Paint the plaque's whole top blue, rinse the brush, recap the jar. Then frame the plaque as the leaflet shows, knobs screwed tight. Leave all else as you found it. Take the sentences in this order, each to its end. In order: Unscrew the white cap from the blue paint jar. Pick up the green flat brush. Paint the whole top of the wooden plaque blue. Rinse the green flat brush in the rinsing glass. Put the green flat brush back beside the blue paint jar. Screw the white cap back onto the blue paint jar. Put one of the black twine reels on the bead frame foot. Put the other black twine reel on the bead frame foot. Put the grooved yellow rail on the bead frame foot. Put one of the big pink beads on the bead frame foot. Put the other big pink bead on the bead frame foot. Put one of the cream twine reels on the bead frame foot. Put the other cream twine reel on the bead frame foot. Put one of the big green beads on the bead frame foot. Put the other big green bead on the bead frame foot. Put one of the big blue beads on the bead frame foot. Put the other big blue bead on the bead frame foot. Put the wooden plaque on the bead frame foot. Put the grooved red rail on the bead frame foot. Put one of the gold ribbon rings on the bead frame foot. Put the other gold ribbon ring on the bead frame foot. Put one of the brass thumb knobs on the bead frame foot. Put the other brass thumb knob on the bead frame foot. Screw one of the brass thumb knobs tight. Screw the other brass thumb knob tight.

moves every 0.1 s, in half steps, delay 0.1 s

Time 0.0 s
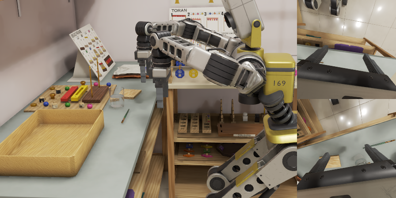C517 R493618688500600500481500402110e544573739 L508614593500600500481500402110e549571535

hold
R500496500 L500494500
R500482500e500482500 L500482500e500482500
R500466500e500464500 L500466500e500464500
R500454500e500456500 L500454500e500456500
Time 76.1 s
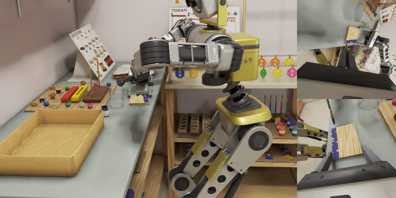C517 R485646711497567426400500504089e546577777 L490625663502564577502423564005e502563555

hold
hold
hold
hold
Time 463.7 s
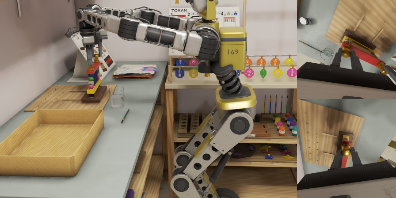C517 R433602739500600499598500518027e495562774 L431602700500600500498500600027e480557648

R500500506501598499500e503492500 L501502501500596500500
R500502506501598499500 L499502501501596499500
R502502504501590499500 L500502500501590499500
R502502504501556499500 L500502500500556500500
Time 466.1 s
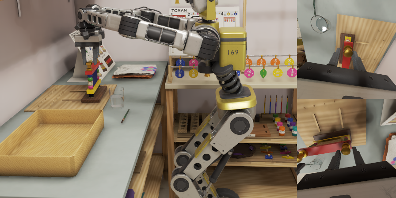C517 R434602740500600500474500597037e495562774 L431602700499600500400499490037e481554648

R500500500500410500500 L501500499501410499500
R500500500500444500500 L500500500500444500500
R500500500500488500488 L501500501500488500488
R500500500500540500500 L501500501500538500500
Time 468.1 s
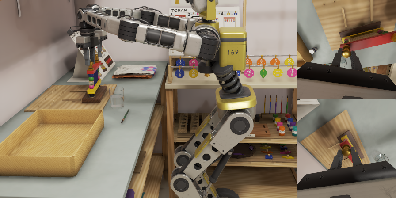C517 R433602739500600499585500447027e496561774 L431602700500600500566500575027e480558648

R502502504501512499510 L499502501500512500510
R502502504501462499500 L499502501500462500500
R502502504501422499500 L500500500500422500500
R501500499500404500500 L500498500500404500500
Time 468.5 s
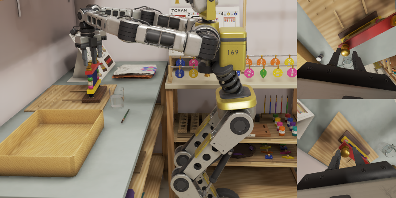C517 R433602740500600500588500452037e496561774 L431603700500600500562500579037e480558648

R500500497500402500500 L499498499500402500500
R501500499500402500500 L500500500500404500500
R501500499500402500500 L500500500500404500500
R501500499500404500500 L500500500500402500500e504488498
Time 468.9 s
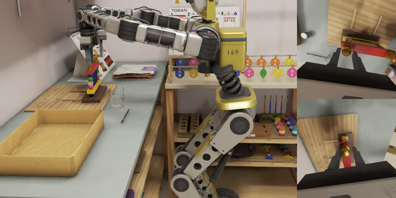C517 R433602740500600500597500524037e495562774 L431602700500600500492500600037e480558648

R500500500500404500500 L500500500500402500500
R500500500500402500500 L500500500500404500500
R500500500500402500500 L500500500500404500500
R500500500500404500500 L501498499500402500500
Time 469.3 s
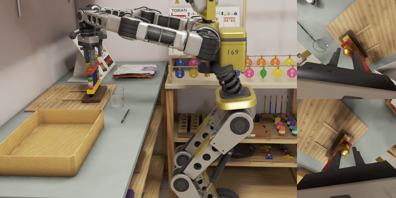C517 R433602740500600500555500584037e495562774 L431602700500600500426500568037e480556648

R500500500500404500500 L501498499500402500500
R500500500500402500500 L500500497500404500500
R500500500500402500500 L501502499500404500500
R500500500500404500500 L501500501499402499500
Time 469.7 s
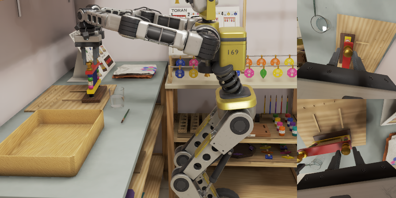C517 R433602740500600500483500599037e495562774 L431602700500600500400500500037e481554648

R500500500500410500500 L500500500499410499500
R500500500500444500500 L500500500500444500500
R500500500500488500488 L501500499500488500488
R500500500500540500500 L501500499500540500500
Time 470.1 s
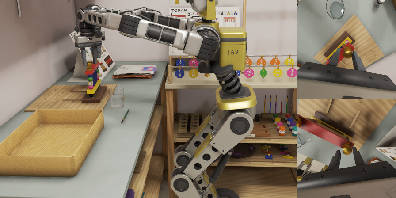C517 R433602740500600500436500577034e495562774 L431602700500600500414500450037e481554648

R500500497499578501500 L501500501501580499500
R500500497500594500500 L500500503501596499500
R501500499500598500500 L503500503500598500500
R500500500501598501500 L503500503500598500500
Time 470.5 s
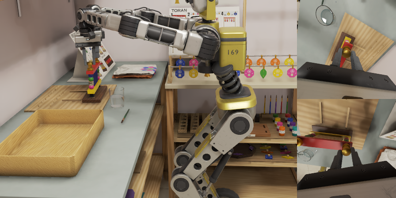C517 R434603740501600500489500599027e495562774 L431602700500600500400500505027e481555648

R500500500501598501500 L503500503500600500500
R499500501500598500500 L500500503500600500500
R500500503500598500500 L501500501501600499500
R500500503500598500500 L501502501501598499500
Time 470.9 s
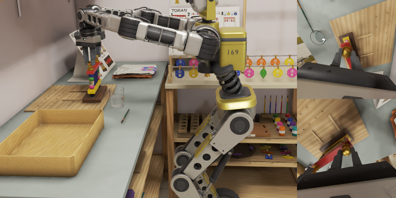C517 R433603739500600499560500580027e495562774 L431602700500600500430500572027e480556648

R500500506501596499500 L501502501500596500500
R500500506501598499500 L500502503500596500500
R500500506501598499500 L499502501500598500500
R502500507501598499500 L500502500500598500500
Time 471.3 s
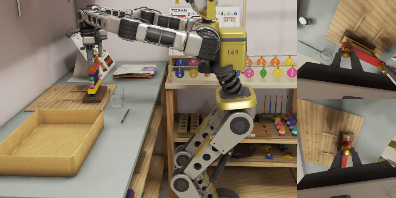C517 R433603739500600499598501518027e495562774 L431602700500600500498500600027e480557648

R502500507501598499500 L500502500500596500500
R502500507501598499500 L500502500503596500500
R502500507501590499500 L499502499503590500500
R503500506501556499500 L499502499500556500500
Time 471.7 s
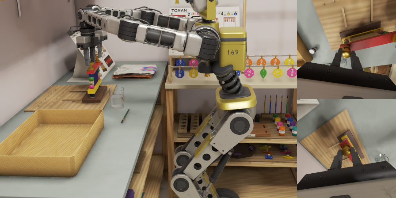C517 R433602739499600499585500448027e496562774 L431602700500600500566500575027e480558648

R503500506501520499500
L499502499500502500500
hold
R502500504503492497510 L499502499500492500510
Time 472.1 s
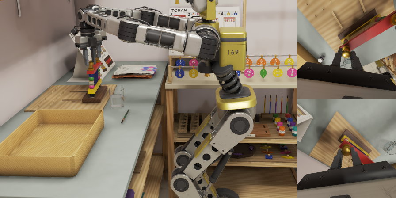C517 R433602739499600499575500434027e496562775 L431602700500600500577500563027e480558648

R502500504501458499500 L499502499500458500500
R500500503500422500500 L499502499500422500500
R500502500500406500500 L500498500500406500500
R501500499503402500500 L500498500500402500500
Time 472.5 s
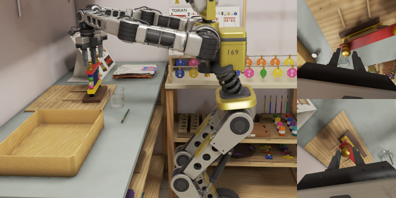C517 R433603740500600499597500478037e496562774 L431603700500600500538500593037e480558648

R500500500501402501500 L500500500499402501500
R500500500500402500500 L500500500499404501500
R500500500500404500500 L500498500500404500500
R500500500500404500500 L500500500501402499500e503488503
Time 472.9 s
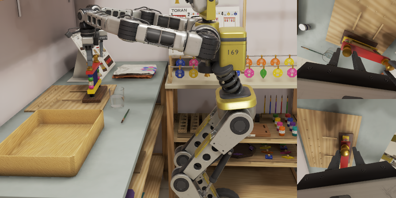C517 R434603740500600500591500542037e495562774 L431603700500600500474500596037e480557648

R500500500500402500500 L501500501500402500500
R500500500500402500500 L501500501500404500500
R500500500500404500500 L500500500500404500500
R500500500500404500500 L499500499500404500500
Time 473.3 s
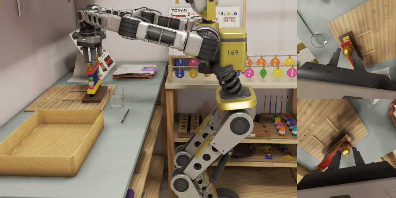C517 R434603740500600500538500592037e495562774 L431603700500600500415500553037e481555648

R500500500500402500500 L500500500500404500500
R500500500500402500500 L500500500500402500500
R500500500500404500500 L500500500500402500500
R500500500500410500500 L500500500500410500500
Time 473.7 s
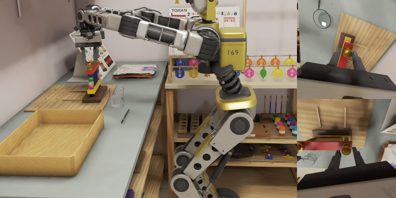C517 R434603740500600500465500594037e495563774 L431603700500600500402500481037e481554648

R500500500500444500500 L500500500500444500500
R500500500500488500488 L500500500501488499488
R500500500500540500500 L500500500501540499500
R500500497500578500500 L500500500500578500500
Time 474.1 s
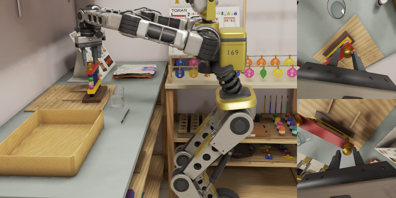C517 R434603740500600500441500581027e495563774 L431603700500600500411500455027e481554648

R500500497500594500500 L501500501500596500500
R499500499501598501500 L501500501500600500500
R499500499501600501500 L501500501500598500500
R500500500500600500500 L503500500500598500500
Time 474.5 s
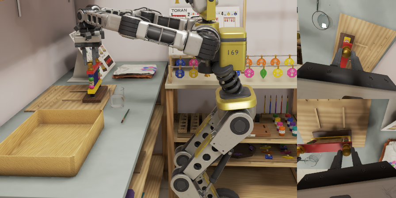C517 R434603740500600500507500600027e495563774 L431603700500600500403500523027e481555648

R500500500499598501500 L503500500500600500500
R499500501501596501500 L501500501500600500500
R499500501500596500500e501492501 L501500501500598500500
R500500503500598500500 L500500500500598500500
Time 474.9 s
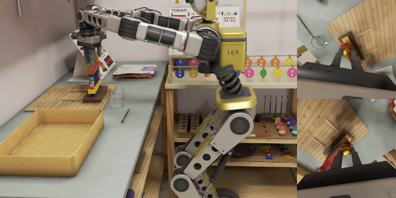C517 R433603740500600500573500568027e495562774 L431603700500600500445500584027e480556648

R500500503500598500500 L500500500500598500500
R500500503501598499500 L500500500500596500500
R502500504501598499500 L500500500500596500500
R502500504501598499500 L501500499501598499500
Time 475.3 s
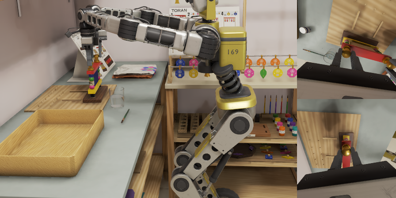C517 R433603739500600500600500490027e495561774 L431603700500600500526500597027e480557648

R503500503501596499500 L500500500500598500500
R503500503501590499500 L499500499500590500500
R503500503500556500500 L499500499500554500500
R500500503500512500510 L500500497500512500510
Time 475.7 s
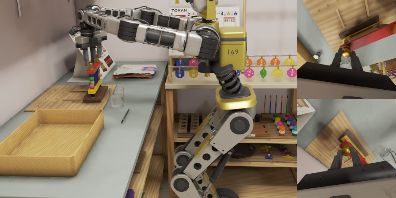C517 R433603740500600500576500435027e496561774 L431603700500600500576500564027e480558648

R500500503501462499500 L500500497500462500500
R501500501501422499500 L501500499500420500500
R501500501500404500500 L501500501500404500500
R501500501500402500500 L501500501500402500500
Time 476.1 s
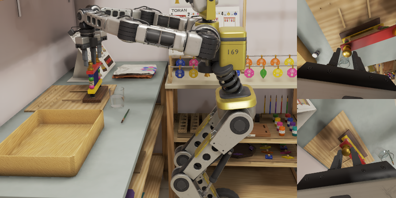C517 R433603740500600500595500469037e496561774 L431603700500600500546500589037e480558647

R500500500500402500500 L500500500500404500500
R500500500500402500500 L499500499500404500500
R500500500500404500500 L500500500500402500500
R500500500501404501500 L501500501500402500500
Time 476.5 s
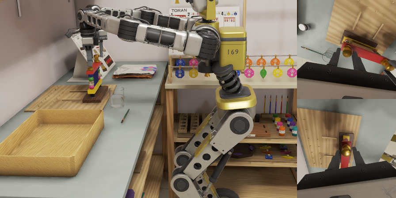C517 R434603740500600500591500542037e495562774 L431603700500600500473500596037e480557647

R500500500501402501500 L500500500500404500500
R500500500500402500500 L500500500500404500500
R500500500499404499500 L499500501500404500500
R500500500500404500500 L499500501500404500500
